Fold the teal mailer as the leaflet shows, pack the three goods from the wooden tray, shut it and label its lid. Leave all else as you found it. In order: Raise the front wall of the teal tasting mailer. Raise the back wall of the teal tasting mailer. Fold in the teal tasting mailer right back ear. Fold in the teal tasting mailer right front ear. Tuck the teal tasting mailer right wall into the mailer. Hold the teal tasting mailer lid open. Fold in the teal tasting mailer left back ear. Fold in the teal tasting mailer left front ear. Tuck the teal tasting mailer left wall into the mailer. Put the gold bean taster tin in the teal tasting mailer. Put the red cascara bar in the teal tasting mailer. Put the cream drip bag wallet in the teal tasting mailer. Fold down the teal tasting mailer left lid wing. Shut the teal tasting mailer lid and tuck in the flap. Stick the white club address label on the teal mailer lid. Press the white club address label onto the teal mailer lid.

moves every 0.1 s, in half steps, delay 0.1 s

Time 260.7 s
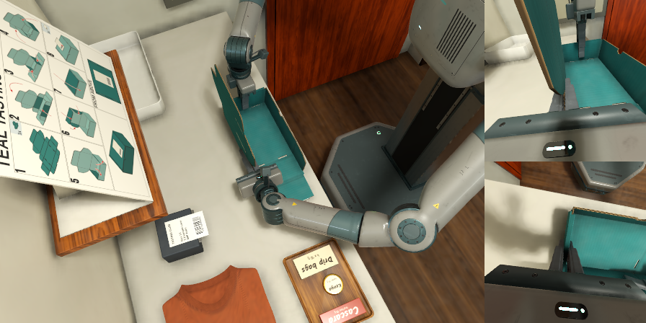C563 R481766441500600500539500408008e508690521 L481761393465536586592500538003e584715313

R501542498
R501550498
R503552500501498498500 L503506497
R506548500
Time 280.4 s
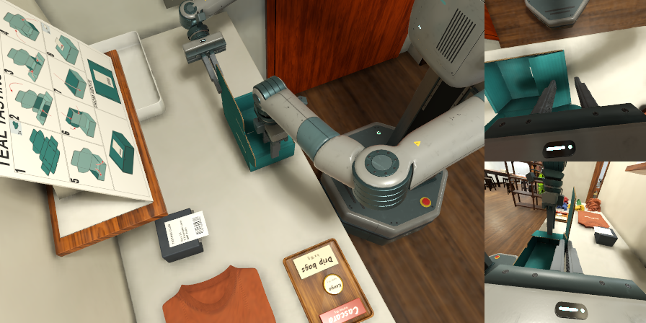C563 R468724425537533413408499461006e514695530 L503748387500600499538499407047e555662322

L502580504
L503582500500500500496
L504570495
L507552492500500500490
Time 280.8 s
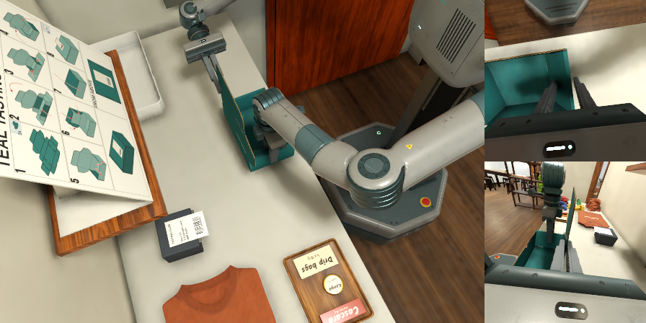C563 R468724425537533413408499461006e514695530 L503761388500600500538500407044e554669324

L506528490
L508512488500498500497
L508498485
L508492485498500499468
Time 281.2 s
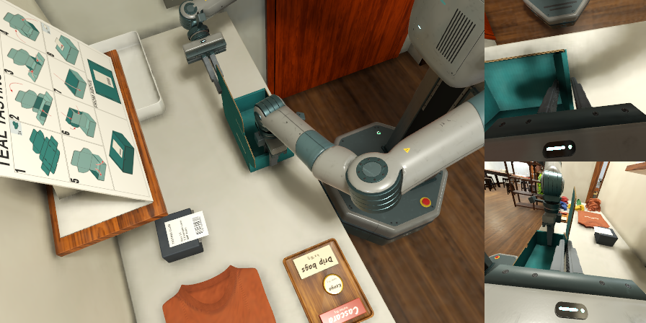C563 R468724425537533413408500461006e514695530 L503766387500600500538500407031e555673324

hold
hold
L503504497
L502512501
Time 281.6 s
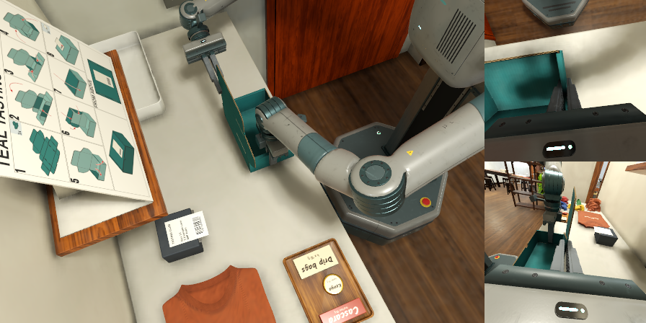C563 R468724425537533413408499461006e514695530 L504766385500600500537500407009e556673322

L502520501
L502528501500498500500
L502536501
L502544501
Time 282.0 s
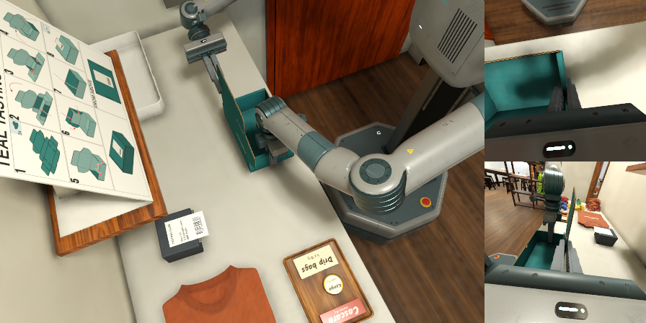C563 R468724425537534413408499461006e514695530 L504766385500600500538499407009e555673323

L502550501
L503554500
L503548500
hold
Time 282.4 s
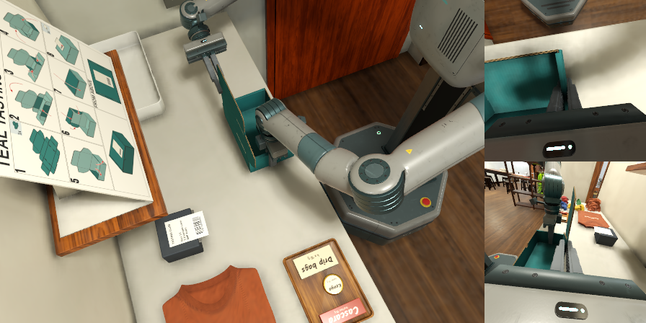C563 R468724425537534413408499461006e514695530 L504769385500600499537499407009e555674324

hold
hold
hold
L504514501
L504500501501500498517
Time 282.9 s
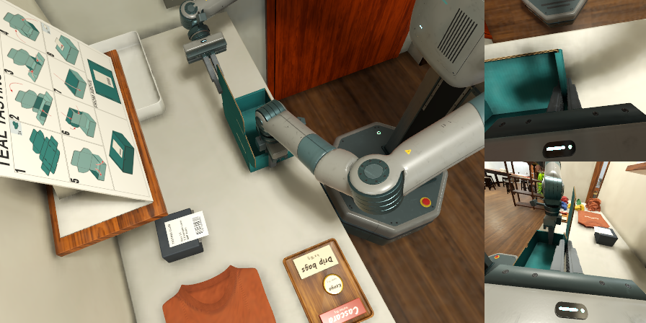C563 R468724425537534413408499461006e514695530 L504770385500600499538499407009e555675324

L504490501
L503470503
R504504501 L503428503
L503386500e497426482
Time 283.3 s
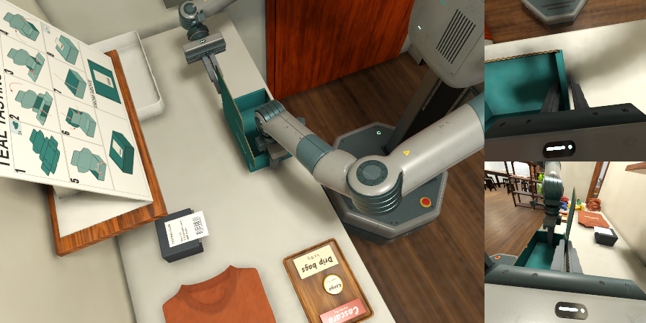C563 R467724425537533413408500461006e514695530 L504769385501600500538499407026e555675324

Re498494499 L508362494
L519362482500498500500
L553396443500494500503
L585438397500488500510
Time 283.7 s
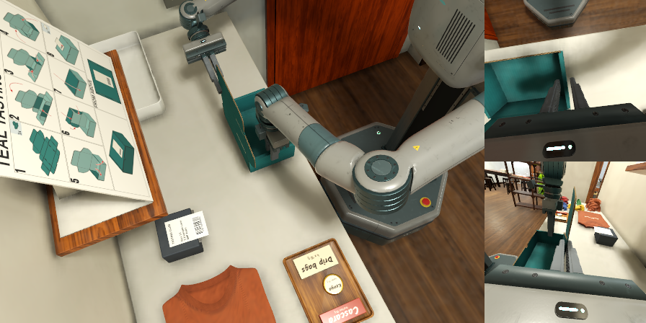C563 R468724425537533413408499461006e514695531 L505751385500600500538500407026e556662320

L598478349501472498500
L592504317501456498508
L581518299501442498500
L576524292500436497509
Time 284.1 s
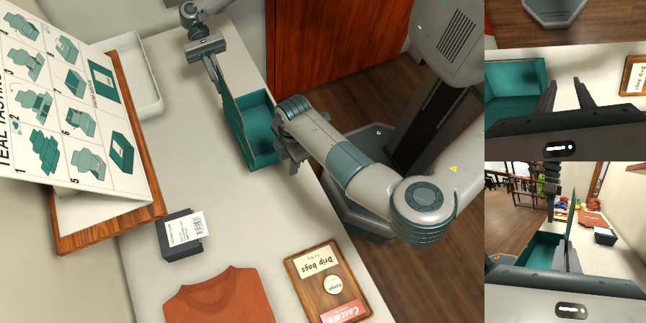C563 R468724425537533413408499461006e514695531 L517743365499600500549500413044e570657301

L576526290500434497500e652504391
L574526288498434499508
L573524290498432499500
L573524290498432499508
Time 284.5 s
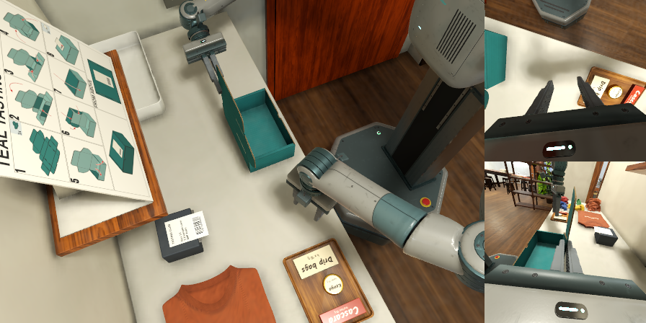C563 R468724425537533413408499461006e514695531 L529748332500600501576500435061e594658282

L573524290498434499500
L569522300499436502500e617504461
L551516354499454502500
L530508417
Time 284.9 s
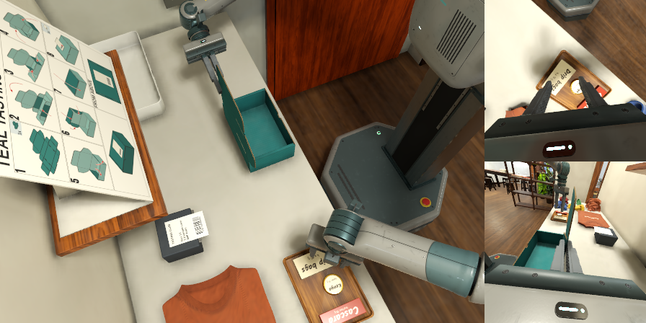C563 R468724425537533413408499461006e514695531 L540751299501600501594500467069e617660273

hold
hold
hold
hold
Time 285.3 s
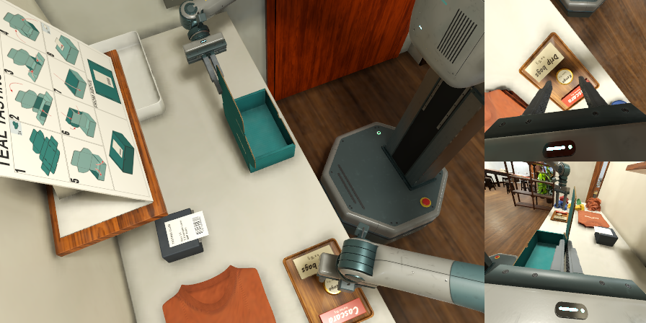C563 R468724424537534413408500461006e514694531 L544753289500600501598500478069e623659271

hold
hold
L500498503
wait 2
L500526503
L499552504
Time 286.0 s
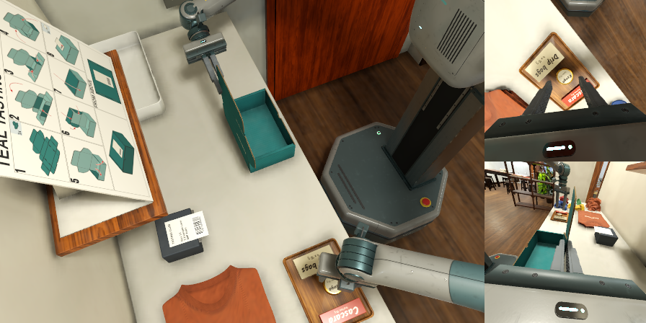C563 R468724424537534413408500461006e514694531 L544753289500600500597500478069e623659271

L499566504
L500562503
L500554503
L502546501
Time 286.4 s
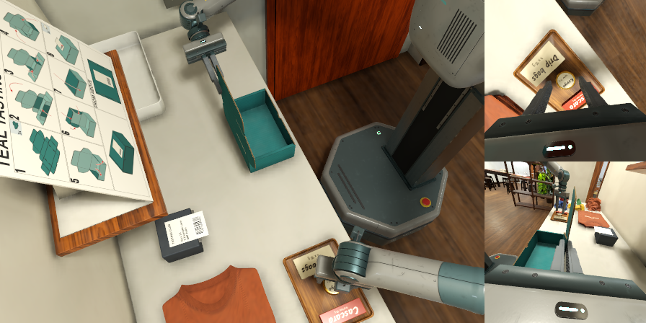C563 R468724424537534413408500461006e514694531 L543762289500600500597500478069e621663272

L500532503
hold
hold
hold
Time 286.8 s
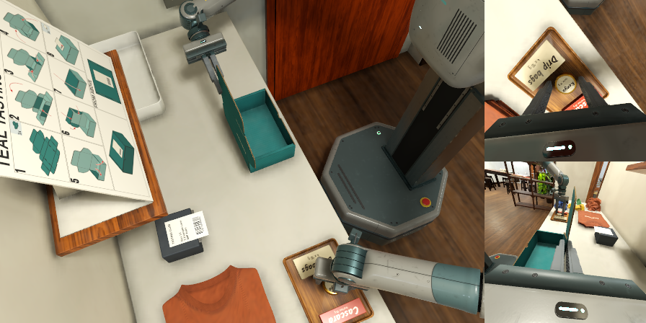C563 R468724424537534413408500461006e514694531 L543768290500600500597500478069e620666272

hold
L502498501500502500497
hold
L503498500500500500497
hold
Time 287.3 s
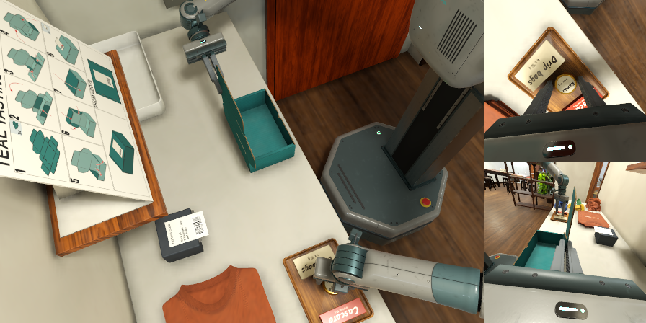C563 R468724424537534413408500461006e514694531 L543768290500600500597500477066e620666272

L500498500500500500497
hold
L502498501500500500497
L502498501
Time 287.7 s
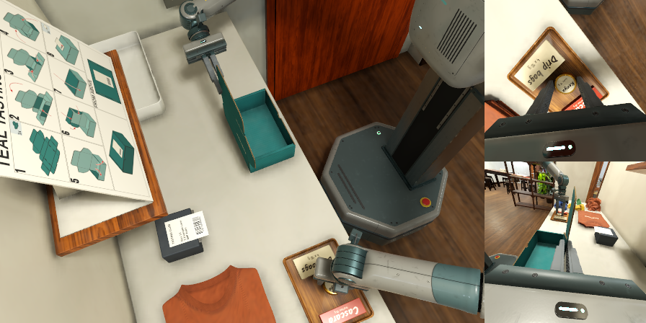C563 R468724424537534413408500461006e514694531 L543768290500600500597500477060e620666272

L502498501500500500497
hold
L502498501500500500497
hold
hold
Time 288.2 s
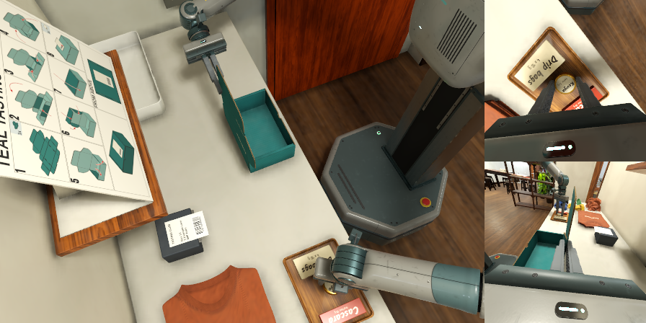C563 R468724424537534413408500461006e514694531 L543768290500600500597500477054e620666273

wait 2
L500462503
L498430511500504500500
L486412543500516500500e487460499
L476420585500530500500e461464508
